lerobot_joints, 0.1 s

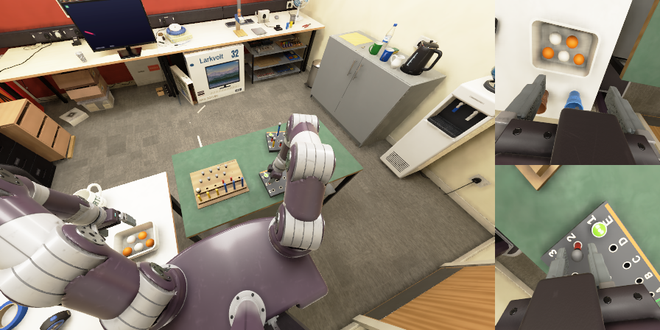R joints 31 45 49 74 47 16 -135, 395 -333 848, 11 17 -98, 85 -52 1, 32. L joints 33 37 12 112 0 18 -33, 361 383 991, 0 0 -100, 0 -100 0, 94. Torso joints 836. Base. Camera 8 -27 1699, 51 -21 -83, -38 -92 0
{"right_j1.pos": 30.6, "right_j2.pos": 45.2, "right_j3.pos": 48.5, "right_j4.pos": 74.5, "right_j5.pos": 47.4, "right_j6.pos": 16.1, "right_j7.pos": -135.5, "right_grip.pos": 34, "left_j1.pos": 33.0, "left_j2.pos": 37.4, "left_j3.pos": 12.3, "left_j4.pos": 112.3, "left_j5.pos": 0.0, "left_j6.pos": 18.1, "left_j7.pos": -33.1, "left_grip.pos": 100, "t1.pos": 835.8, "forward.pos": 0.0, "left.pos": 0.0, "turn_left.pos": 0.0}

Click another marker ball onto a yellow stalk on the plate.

{"right_j1.pos": 28.2, "right_j2.pos": 43.4, "right_j3.pos": 46.4, "right_j4.pos": 77.5, "right_j5.pos": 45.9, "right_j6.pos": 16.5, "right_j7.pos": -131.5, "right_grip.pos": 34, "left_j1.pos": 33.0, "left_j2.pos": 37.4, "left_j3.pos": 12.3, "left_j4.pos": 112.2, "left_j5.pos": 0.0, "left_j6.pos": 18.1, "left_j7.pos": -33.1, "left_grip.pos": 100, "t1.pos": 835.8, "forward.pos": 0.1, "left.pos": 0.0, "turn_left.pos": 0.0}
